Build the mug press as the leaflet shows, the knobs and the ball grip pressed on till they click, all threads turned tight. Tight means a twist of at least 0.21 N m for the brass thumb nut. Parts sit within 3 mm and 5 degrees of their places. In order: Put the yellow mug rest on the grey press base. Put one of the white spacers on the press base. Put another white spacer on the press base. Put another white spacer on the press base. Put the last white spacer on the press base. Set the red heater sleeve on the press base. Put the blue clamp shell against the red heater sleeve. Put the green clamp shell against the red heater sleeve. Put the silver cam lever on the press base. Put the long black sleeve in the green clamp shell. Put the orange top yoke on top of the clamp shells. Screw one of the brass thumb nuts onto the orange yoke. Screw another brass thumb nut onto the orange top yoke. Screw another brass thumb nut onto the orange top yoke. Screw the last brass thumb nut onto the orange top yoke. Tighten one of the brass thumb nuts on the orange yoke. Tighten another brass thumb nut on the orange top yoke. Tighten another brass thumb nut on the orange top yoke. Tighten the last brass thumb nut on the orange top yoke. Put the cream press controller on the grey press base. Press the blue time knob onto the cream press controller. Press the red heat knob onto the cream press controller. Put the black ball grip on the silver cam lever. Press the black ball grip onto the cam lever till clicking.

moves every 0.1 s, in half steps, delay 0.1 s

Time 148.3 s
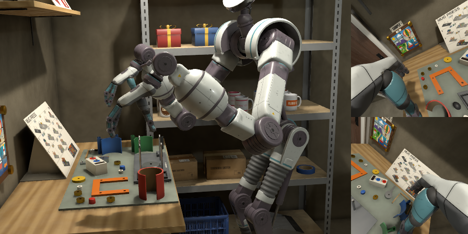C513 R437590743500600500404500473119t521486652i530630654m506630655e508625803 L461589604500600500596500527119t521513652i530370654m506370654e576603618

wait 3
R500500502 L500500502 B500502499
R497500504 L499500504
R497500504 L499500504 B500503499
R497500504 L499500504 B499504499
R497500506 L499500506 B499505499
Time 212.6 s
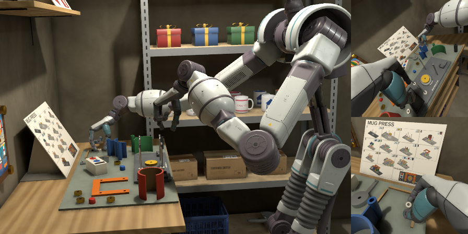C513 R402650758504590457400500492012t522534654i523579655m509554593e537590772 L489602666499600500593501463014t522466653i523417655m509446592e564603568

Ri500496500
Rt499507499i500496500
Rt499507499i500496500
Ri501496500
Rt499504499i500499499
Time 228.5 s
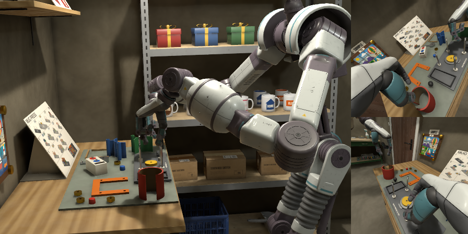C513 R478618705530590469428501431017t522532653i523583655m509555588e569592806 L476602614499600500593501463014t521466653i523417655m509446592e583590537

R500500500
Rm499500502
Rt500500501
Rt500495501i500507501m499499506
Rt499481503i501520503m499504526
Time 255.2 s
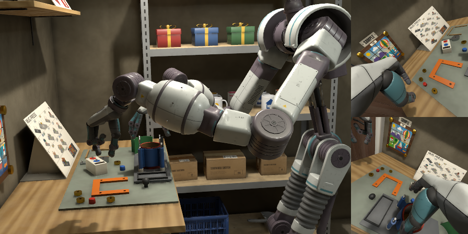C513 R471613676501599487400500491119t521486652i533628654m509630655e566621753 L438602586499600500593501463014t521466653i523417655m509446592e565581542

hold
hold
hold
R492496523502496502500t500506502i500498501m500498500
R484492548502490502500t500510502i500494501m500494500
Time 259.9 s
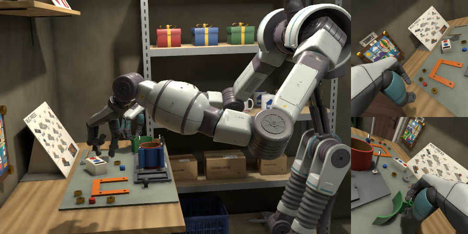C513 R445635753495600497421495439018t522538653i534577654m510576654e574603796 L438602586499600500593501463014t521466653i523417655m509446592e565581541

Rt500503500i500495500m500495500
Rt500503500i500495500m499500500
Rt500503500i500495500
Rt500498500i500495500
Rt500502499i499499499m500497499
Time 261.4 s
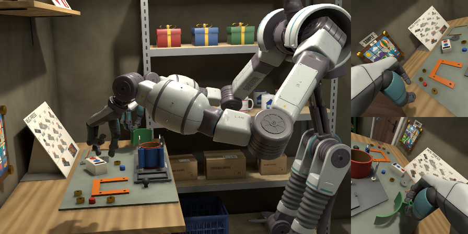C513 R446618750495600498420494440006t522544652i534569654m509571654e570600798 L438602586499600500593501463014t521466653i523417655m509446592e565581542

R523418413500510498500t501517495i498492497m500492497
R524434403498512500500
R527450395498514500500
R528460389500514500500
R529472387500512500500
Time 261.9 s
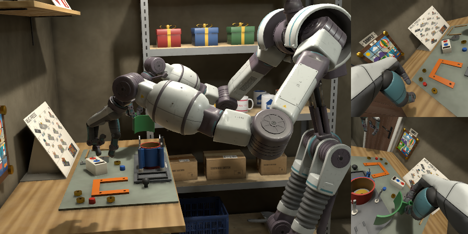C513 R451601729495600498415494448005t522544653i534569654m509571654e564601792 L438602586499600500593501463014t521466653i523417655m509446592e565581542

R528482389500512500500e472524435
R525496409498510498500
R517502434498508500500
R509504467
R504502488
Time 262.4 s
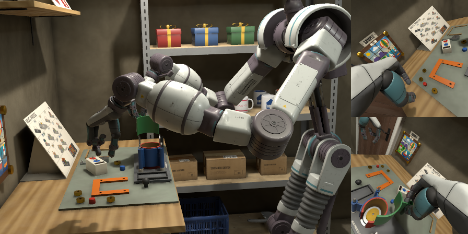C513 R458598703494600498410494457005t522544653i534569654m509571654e558607777 L438602586499600500593501463014t521466653i523417655m509446592e565581542

hold
hold
R500504498500498498500
R503506494500496498500
R503508494500496500500
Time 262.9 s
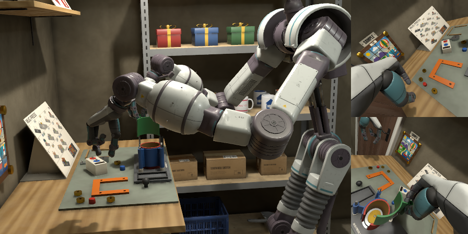C513 R458598703495600498410494457005t522544653i534569654m509571654e558607777 L438602586499600500593501463014t521466653i523417655m509446592e565581542

R503508494500496500500
R500510498500496500500
R500510498
R500512502498500498500
R497512504494500497500
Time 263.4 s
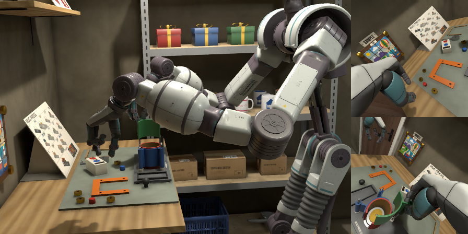C513 R458601701495600498412495454005t522544653i534569654m509571654e559607777 L438602586499600500593501463014t521466653i523417655m509446592e565581542

R495512507491500494500
R495512507491500492500m499491496
R495506505493500495500
hold
hold
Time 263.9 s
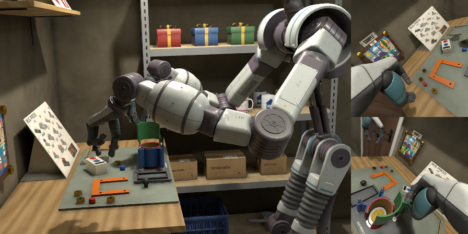C513 R458604703499600492411496454005t522544653i534569654m509570654e560608777 L438602586499600500593501463014t521466653i523417655m509446592e565581542

hold
R502508500500498500500
R500518502498494500500
R500522502
R500518502
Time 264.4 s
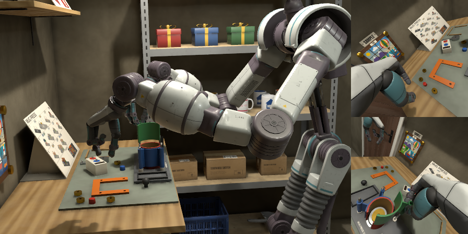C513 R458606703499600492412495452005t522544653i534569654m508570654e561609778 L438602586499600500593501463014t521466653i523417655m509446592e565581542

R500516500
R500520500
R500534500
R502552500498502498500
R502564500
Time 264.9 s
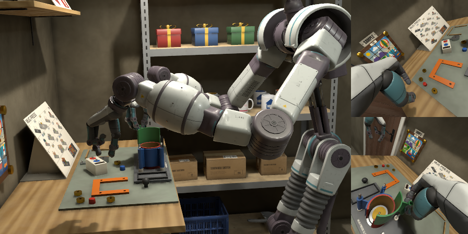C513 R457612703500600491413495452005t522544653i534569654m508570654e564610778 L438602586499600500593501463014t521466653i523417655m509446592e565581542

R500568500500502500500
R500558500
R500542498
R502522500
R500508500
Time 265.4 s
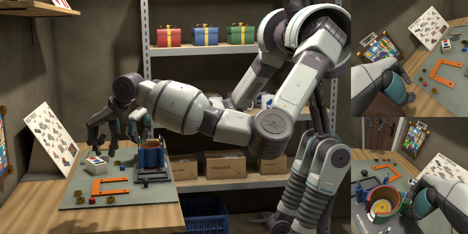C513 R457628703500600491412496453005t522544653i534569654m508570654e571614777 L438602586499600500593501463014t521466653i523417655m509446592e565581542

hold
hold
Rt500515494i498493497
Rt500507498i499497499m500496498
R500498500t501500500i501500500m500500501
R500496500t500499500i500501500m500501500
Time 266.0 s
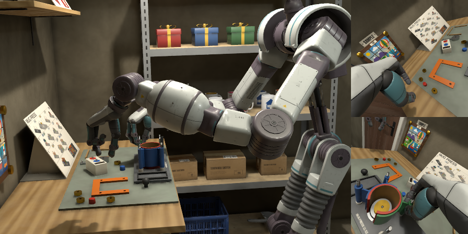C513 R457628703500600491412496453006t522544653i534570654m508570654e571614777 L438602586499600500593501463014t521466653i523417655m509446592e565581542

R500492500m500501500
R500476500t500500499i499501500m500501500
R491458503500496500500t500499500i500501500m500502500
R458450511502480498500t500495500i500506500m500506499
R423456522507464497500t500491501i500510500m500509500
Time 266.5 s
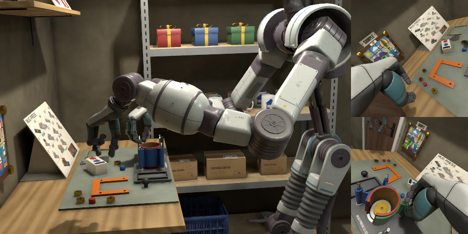C513 R456622703500600491413495451011t522541653i534572654m508573655e565611778 L438602586499600500593501463014t521466653i523417655m509446592e565581542

R396472529509452497500t500489500i500512500m500511500e394430491
R388490530511446498500t500489500i500512500m500511500e392428476
R388508530510446500500t499489500i500511500m501511500
R390518528510448502500t500489500i500511500m501511500
R398536528508450503500t500489500i500510500m500511500
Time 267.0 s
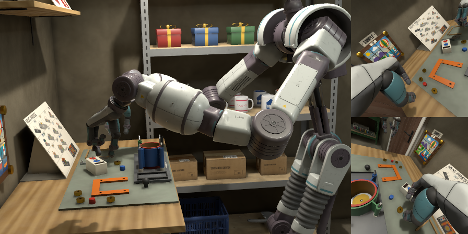C513 R433618710504600500439502421041t522527653i534588654m509588654e543596774 L438603586499600500593501463014t521466653i523417655m509446592e565581542

R409550525508456503500t500493500i500507500m500507500
R436564520508468503500t500497500
R462566512506482503500
R485546506504492503500
R497520504
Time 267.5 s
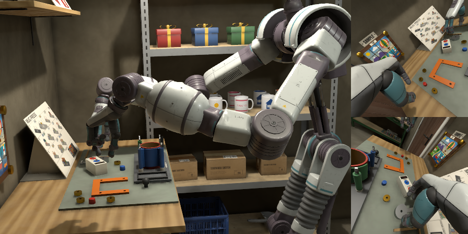C513 R413631715503600506468506405061t521517653i534599654m509599654e525581760 L438603586499600500593501463014t521466653i523417655m509446592e565581542

hold
hold
hold
hold
R500520500
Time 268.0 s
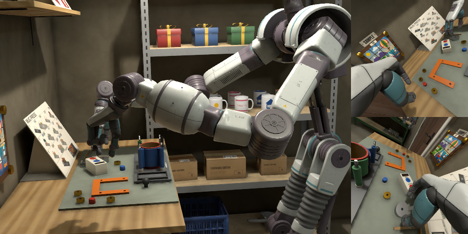C513 R413633716502600507469507405061t521517653i534599654m509599654e525582759 L439602586499600500593501463014t521466653i523417655m509446592e565581542

R500542500
R502556498500498500500
R500554498
R500552500
R500546502
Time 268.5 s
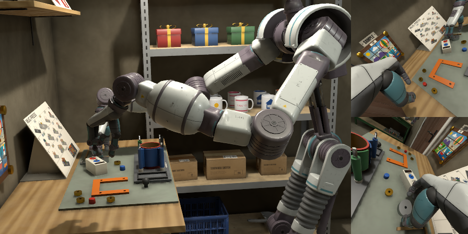C513 R412643716501600507470507405061t521517653i534599654m509599654e525583757 L438602586499600500593501463014t521466653i523417655m509446592e565581542

R500528500
hold
hold
hold
Rt500503500i500498500m500498500
Rt500506500i500495500m500495500
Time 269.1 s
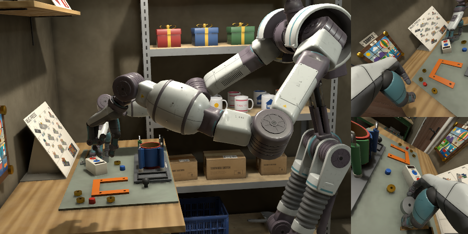C513 R413649716501600507470507405061t521517653i534599654m509599654e525584755 L438602586499600500593501463014t521466653i523417655m509446592e565581542

hold
Rt500504500i500495500m500495500
Rt500499500i500495500m500501500
Rt500499500i500500501m500499500
Rt500504500i499500500m500498500
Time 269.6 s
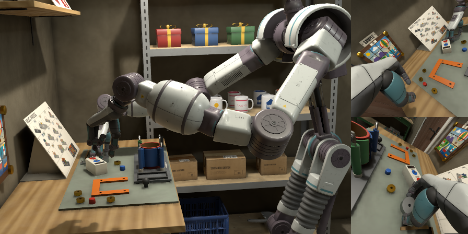C513 R412649716501600507470507405053t521520653i534593655m509595654e525584755 L438602586499600500593501463014t521466653i523417655m509446592e565581542

Rt501509499i500498499m500496499
R500496500t501510499i500496499m500496499
R500474500t500508499m500496499
R504446499498502500500t500509499i499495500m500494499
R514410498498512500500
